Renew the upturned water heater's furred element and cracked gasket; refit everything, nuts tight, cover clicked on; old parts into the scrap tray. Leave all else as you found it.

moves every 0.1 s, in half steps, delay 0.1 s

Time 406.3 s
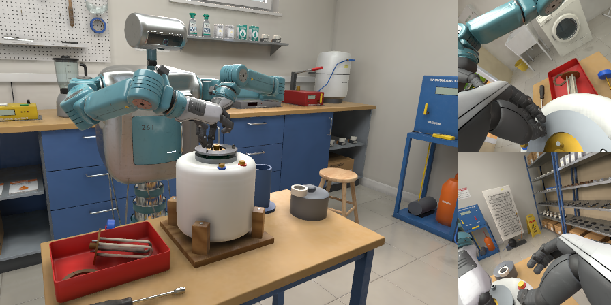C516 R492542460520557579597500475036t515521624i524572625m506572625e404534470 L487560484500600501557500582000t515460625i524445625m506446625e543524561

L500512500
hold
L502504502500506500500
L502504500500538498500
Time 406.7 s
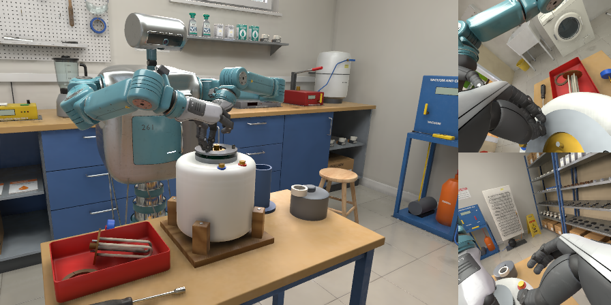C516 R492542460520557579597500475036t515521624i524572625m506572625e404534470 L487561483500600499557501582000t515459624i525444625m506446625e543525561

L504504500502574498500
L504504500502594500500t500492498i498507498
L502504498500598500500
L502504498500598500500
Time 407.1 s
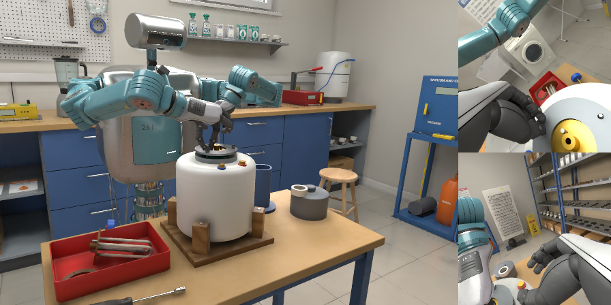C516 R492542460520557579597500475036t515521624i524572625m506572625e404534470 L487561483500600500590500543000t515459624i525443626m506446625e539528555

L502504500500598500500
L502504500500598500500
L502504500502592500500t500495498i498505498m500503499e415476434
L500504502502558500500t500498499i499502499m500501499
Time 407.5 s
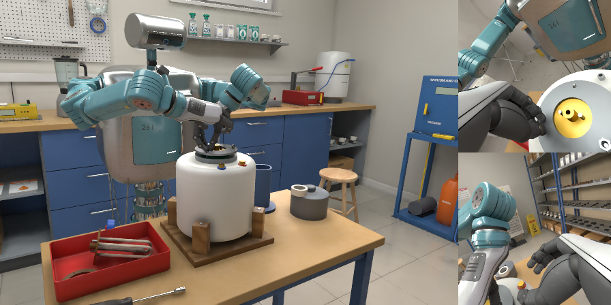C516 R492542460520557579597500475036t515521624i524572625m506572625e404534470 L487561482499600499597500476000t515459625i525444626m506446625e526529541

Lt500501500i500499500m500499500
L504502504500506498500i501498500m500498500
Lt500501500i500497501m500497501
Lt500502500i500497500m500497500
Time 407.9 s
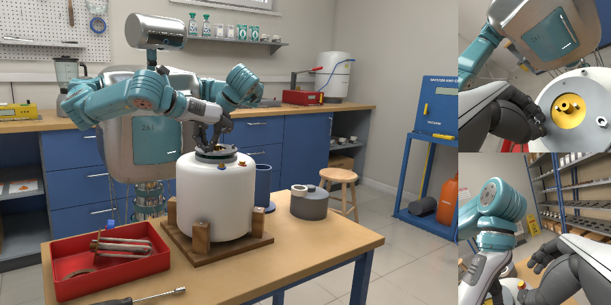C516 R492542460520557579597500475036t515521624i524572625m506572625e404534470 L487561482500600500591500459002t515461625i525442626m506445625e518526536

L502502504t500507500i500495500m500493501
Lt500508499i500496499m501490500
Lm501491500
Lt500503500i499499500m501494500
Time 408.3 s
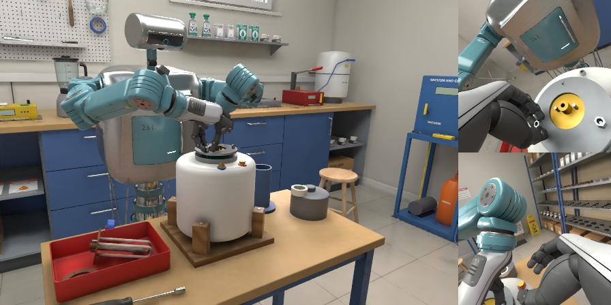C516 R492542460520557579597500475036t515521624i524572625m506572625e404534470 L487561482500600500591500459014t515467624i525438626m506437625e518526536

L498500498m501500500
L493500489m500504500
L488498479i500501500
L486498475
